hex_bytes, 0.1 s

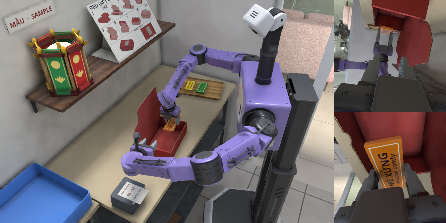R -7 1034 1191, 11 96 25, -93 1 38, 54. L -111 940 933, 26 37 89, -96 0 28, 41. Base. Camera 1947, -2 63 78, 100 3 0

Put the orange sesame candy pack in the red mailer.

89D8207C97F980282387E800800800800800800916800800800
